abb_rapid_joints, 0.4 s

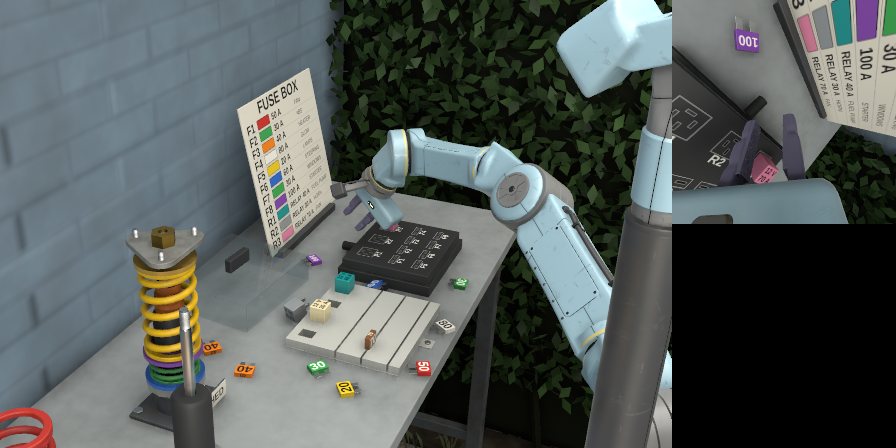R joints 16 68 41 42 -35 52 54, 864 18 92, 53 31 -79, 72 32 61, 28. Torso joints 394. Base. Camera -517 670 819, 82 -37 -44, -41 -91 1
MoveAbsJ [15.7,67.7,41.2,42.1,-34.9,51.5,53.9], vmax, fine, tool0;
g_MoveTo 27.6;
Set_torso [394.5];
Set_base [0.0,0.0,0.0];

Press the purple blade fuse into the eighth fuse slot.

MoveAbsJ [7.9,68.0,36.6,38.1,-45.2,58.1,29.2], vmax, fine, tool0;
Set_base [-0.1,0.1,0.0];
